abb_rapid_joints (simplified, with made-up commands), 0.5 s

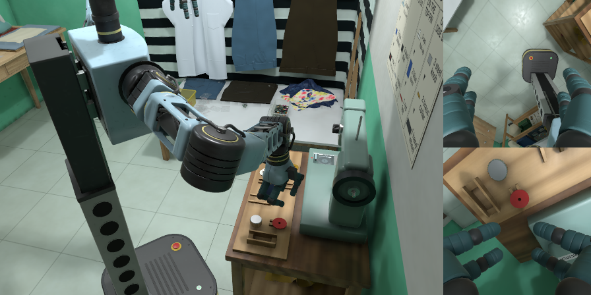R joints 44 97 -68 131 69 -71 24, 325 -391 127, 6 -14 -99, 96 28 2, 34, tips 19 -25 111, 19 25 111, -19 25 111, -19 -25 111. L joints 158 59 -127 104 126 -107 130, 381 292 475, 0 0 -100, 0 -100 0, 112, tips 19 66 131, 19 -66 131, -19 -66 131, -19 66 131. Torso joints 721. Base. Camera -116 -927 819, 36 72 -59, 87 -48 -5
T_ROB_R: MoveAbsJ [43.8,97.1,-68.2,131.4,68.7,-71.0,24.5], v10, fine, tool0;
T_ROB_R: g_MoveTo 34.1;
T_ROB_R: Set_thumb [18.6,-25.3,110.6];
T_ROB_R: Set_index [18.6,25.0,110.6];
T_ROB_R: Set_middle [-18.6,25.1,110.8];
T_ROB_R: Set_ring [-18.6,-25.3,110.7];
T_ROB_L: MoveAbsJ [158.3,58.9,-126.6,104.4,126.4,-106.6,129.9], v10, fine, tool0;
T_ROB_L: g_MoveTo 111.7;
T_ROB_L: Set_thumb [18.6,66.1,131.1];
T_ROB_L: Set_index [18.6,-66.1,131.0];
T_ROB_L: Set_middle [-18.6,-66.1,131.0];
T_ROB_L: Set_ring [-18.6,66.1,131.0];
Set_torso [721.2];
Set_base [0.0,0.0,0.0];

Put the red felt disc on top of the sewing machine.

T_ROB_R: MoveAbsJ [39.4,90.8,-71.1,124.8,60.3,-65.8,12.5], v150, fine, tool0;
T_ROB_R: g_MoveTo 36.1;
T_ROB_R: Set_thumb [18.6,-26.5,110.9];
T_ROB_R: Set_index [18.6,25.9,110.8];
T_ROB_R: Set_middle [-18.6,25.8,110.2];
T_ROB_R: Set_ring [-18.6,-25.5,110.2];
T_ROB_L: MoveAbsJ [158.4,59.0,-126.6,104.5,126.4,-106.6,130.0], v10, fine, tool0;
